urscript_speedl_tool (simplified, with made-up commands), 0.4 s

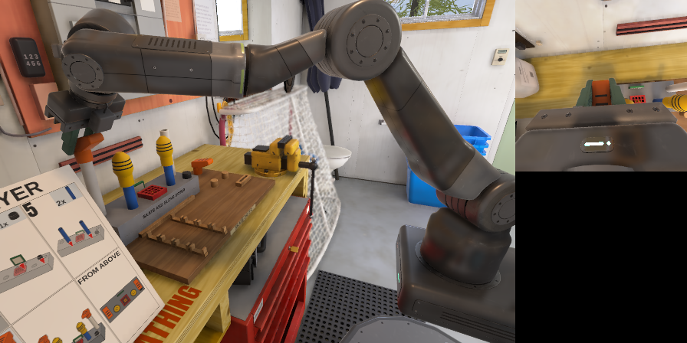R -354 148 500, -57 78 26, 41 0 91, 29. Base. Camera 376, -1 39 92, 100 3 0

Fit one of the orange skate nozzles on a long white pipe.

speedl(in_tool([-0.020, 0.000, 0.029, 0.00, 0.01, 0.01]), a=5)
rq_move(253)
set_base([0.000, 0.000, 0.000])
